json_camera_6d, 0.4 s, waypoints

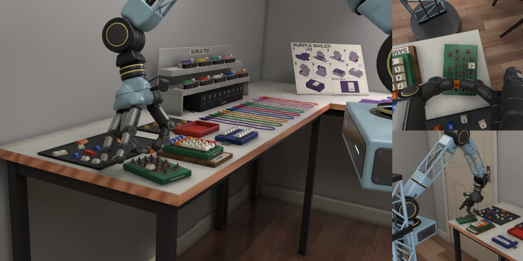R -105 49 1026, 23 97 -2, -69 15 -71, 11, tips 0 -19 158, 30 112 167, 0 15 160, -30 111 168. Camera 340, 4 -97 -24
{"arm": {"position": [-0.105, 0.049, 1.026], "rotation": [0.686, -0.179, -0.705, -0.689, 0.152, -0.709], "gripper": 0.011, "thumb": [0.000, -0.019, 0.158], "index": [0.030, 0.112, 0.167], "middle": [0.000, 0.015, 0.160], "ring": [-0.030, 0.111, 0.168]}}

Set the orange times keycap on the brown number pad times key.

{"arm": {"position": [-0.103, 0.054, 1.025], "rotation": [0.682, -0.185, -0.708, -0.692, 0.152, -0.706], "gripper": 0.000, "thumb": [0.000, -0.018, 0.157], "index": [0.030, 0.117, 0.164], "middle": [0.000, 0.012, 0.159], "ring": [-0.030, 0.111, 0.168]}}
